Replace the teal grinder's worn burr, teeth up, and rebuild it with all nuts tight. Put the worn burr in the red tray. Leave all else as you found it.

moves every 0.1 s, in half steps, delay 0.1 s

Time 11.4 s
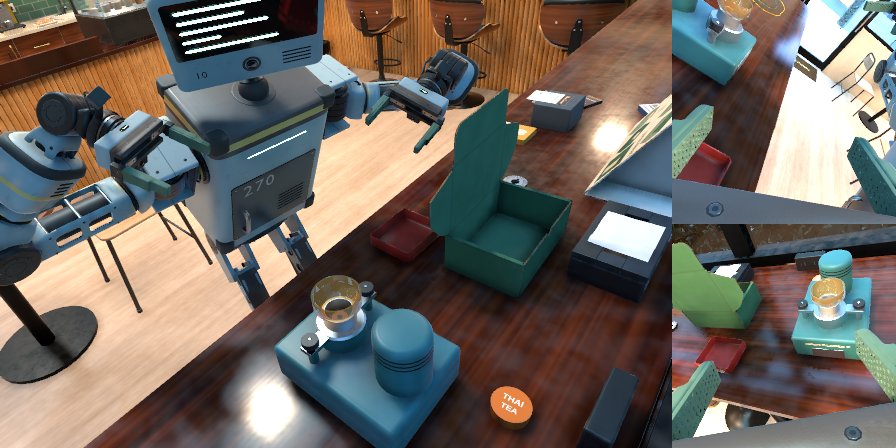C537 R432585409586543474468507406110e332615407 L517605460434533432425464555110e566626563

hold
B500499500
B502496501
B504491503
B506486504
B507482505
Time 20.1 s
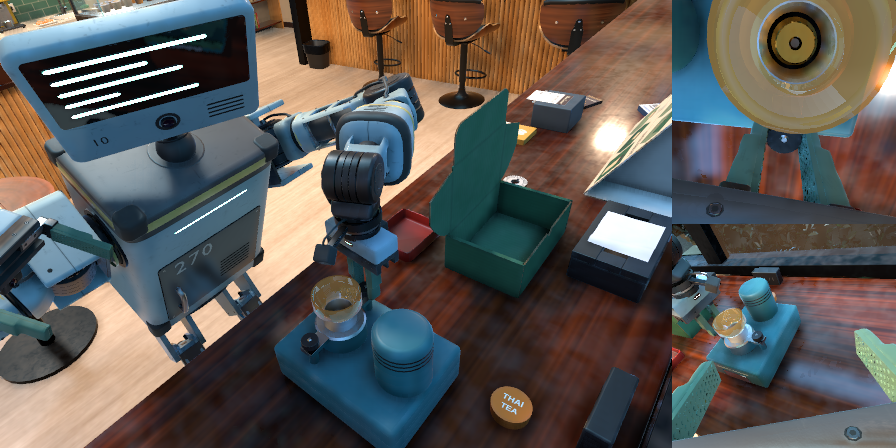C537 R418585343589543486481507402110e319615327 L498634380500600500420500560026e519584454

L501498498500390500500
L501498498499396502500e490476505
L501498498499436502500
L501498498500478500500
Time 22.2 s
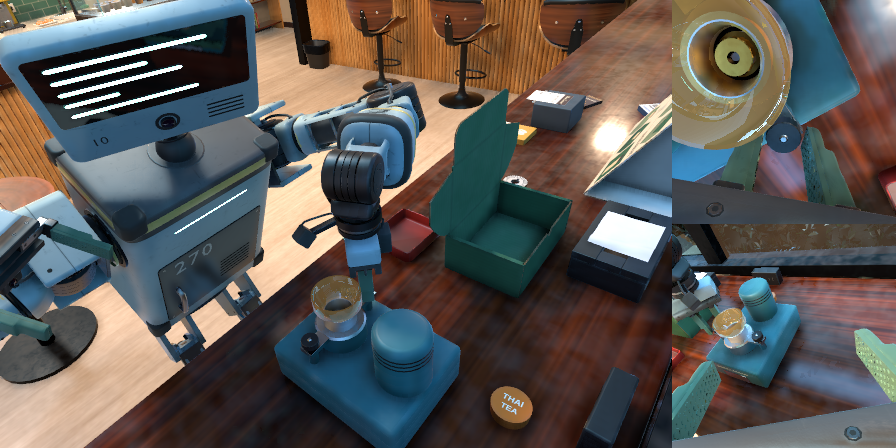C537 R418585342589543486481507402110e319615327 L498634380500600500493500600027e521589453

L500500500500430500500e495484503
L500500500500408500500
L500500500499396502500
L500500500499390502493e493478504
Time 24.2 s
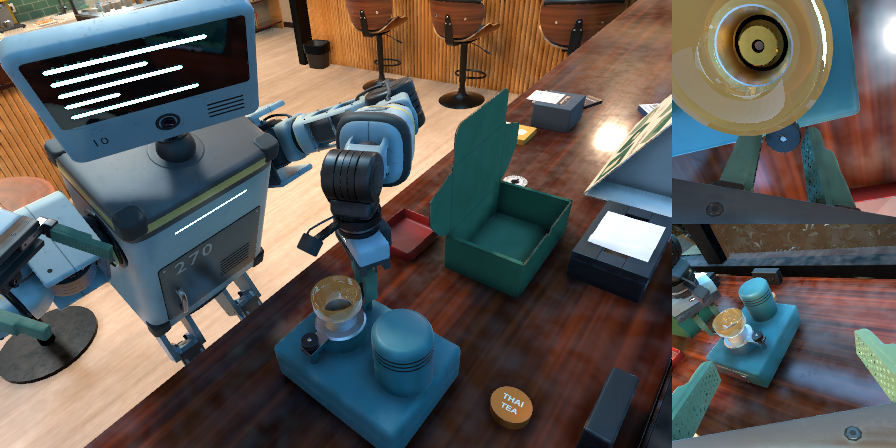C537 R418585342589543486481507402110e319615327 L498633380500600500484500599031e520588453

hold
L500500500500504500500
hold
hold
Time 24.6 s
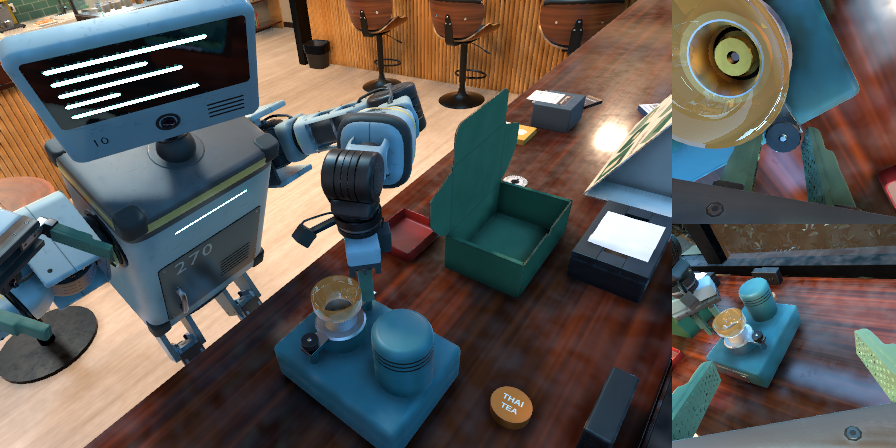C537 R418585343589543486481507402110e319615327 L498633380500600500495500600031e521589453

L500500500500464500489
L500500500500426500500e495484503
L500500500502404501500
L500500500499394502500
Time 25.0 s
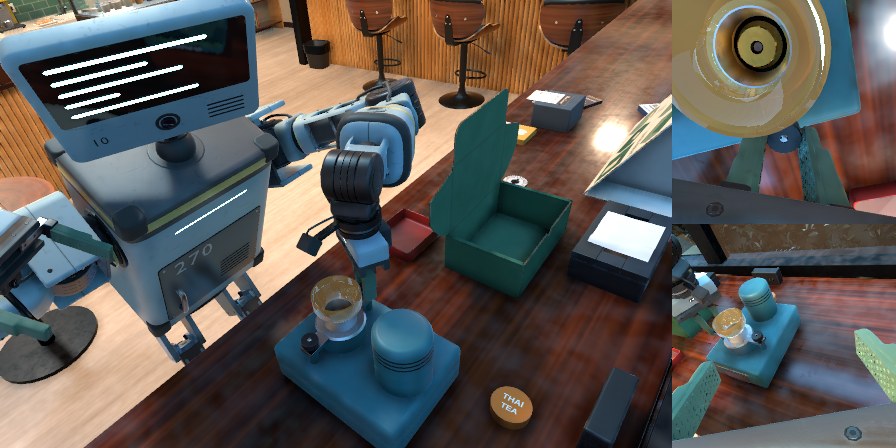C537 R418585342589543486481507402110e319615327 L498633380500600500451500587025e520586454

L500500500499390502494e492476506
L500498500500390500500
L500498500500390500500
L500498500500398500500
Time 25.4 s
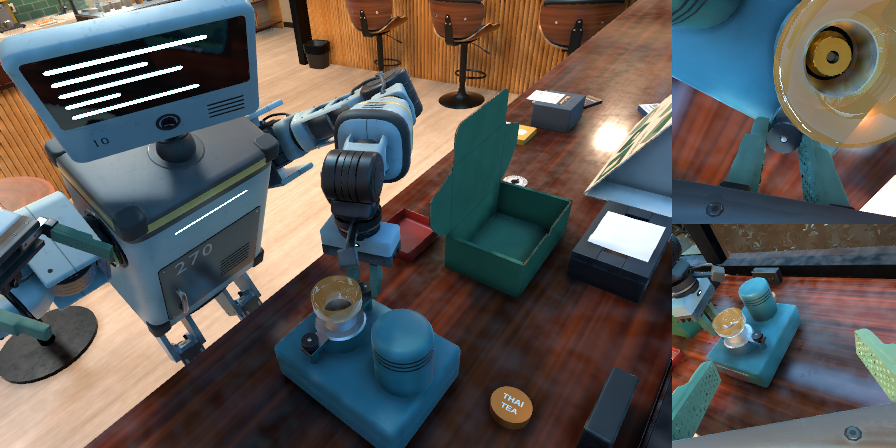C537 R417585342589543486481507402110e318615328 L498633380500600500403500523025e518582455

L500498500500436500500
hold
L500498500500496500500
hold
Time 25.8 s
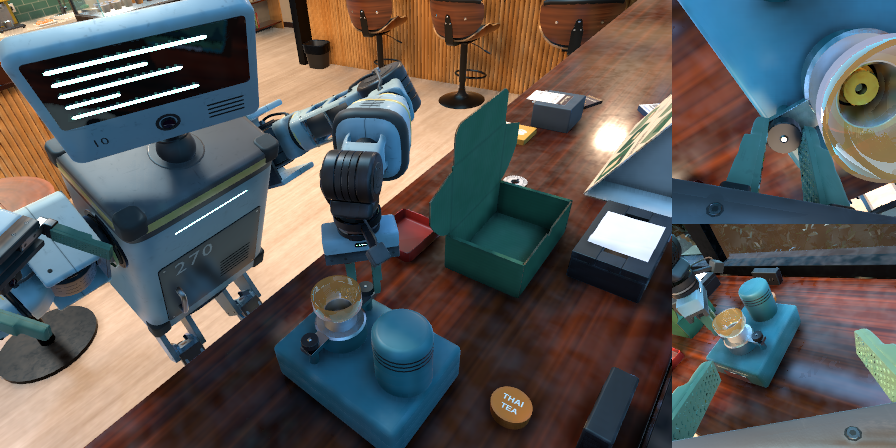C537 R418585342589543486481507402110e319615328 L498633380500600500400500494025e518580455

hold
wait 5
L500498500500536500510
L500498500500574500506e506510502
L500498500500596500500
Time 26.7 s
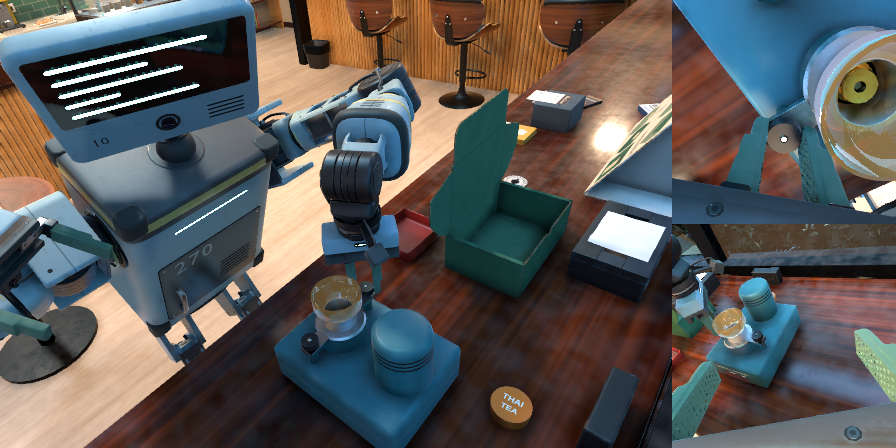C537 R418585342589543486481507402110e319615327 L498633380500600500401500513032e518581455

L500500500502604501500
L500502500500608500500
L500502500501610498500
L501500502501610498500e505514497
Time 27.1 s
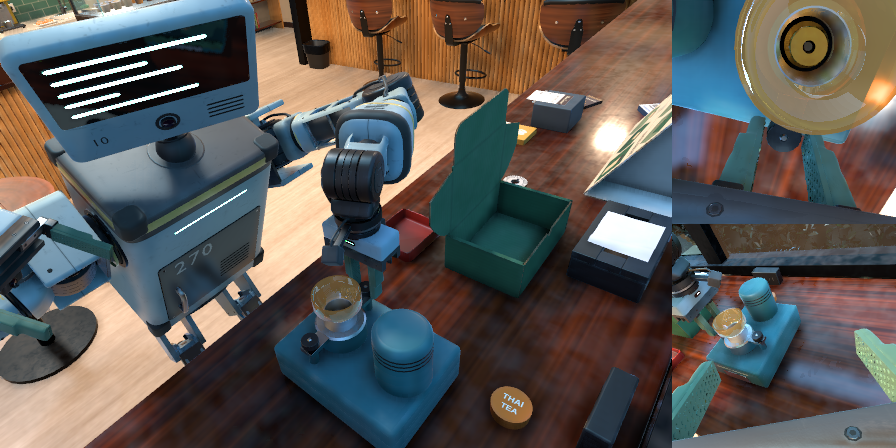C537 R418585342589543486481507402110e319615327 L498633380500600500439500579031e520586454

L500500500500604500500
L500500500500564500500
L500502500500522500500
hold
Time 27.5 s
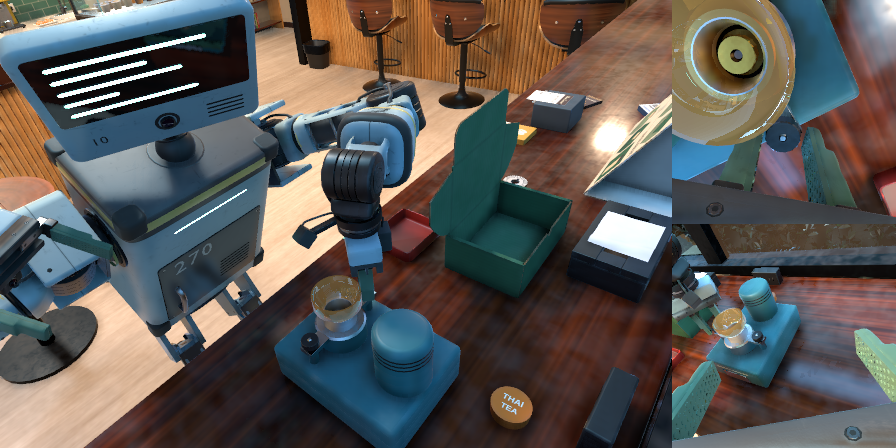C537 R418585342589543486481507402110e319615327 L498633380500600500494500600031e521588453

L500500500
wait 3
L500502500
hold
hold
